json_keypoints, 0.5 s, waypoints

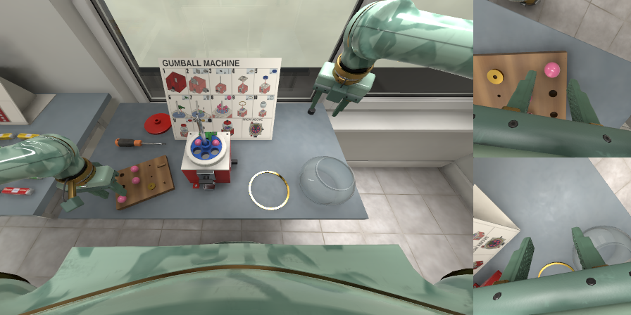R 518 -264 228, 18 -11 -98, -50 -87 1, 54. L 313 385 71, -7 -1 -100, -14 99 0, 44. Base. Head 0 60. Camera 158 0 556, 50 0 -86, -1 -100 0
{"right": {"points": [495.9, -250.5, 345.3, 536.0, -231.7, 227.9, 499.1, -295.7, 228.2]}, "left": {"points": [321.6, 385.5, 191.0, 308.4, 416.5, 71.5, 317.2, 353.2, 71.2]}, "base": [0.0, 0.0, 0.000], "head": [-0.007, 1.042]}

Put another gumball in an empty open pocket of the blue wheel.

{"right": {"points": [496.0, -250.6, 345.2, 536.1, -231.7, 227.7, 499.2, -295.8, 228.1]}, "left": {"points": [321.1, 385.5, 157.3, 307.7, 416.5, 37.8, 316.6, 353.2, 37.5]}, "base": [0.2, -0.2, 0.000]}
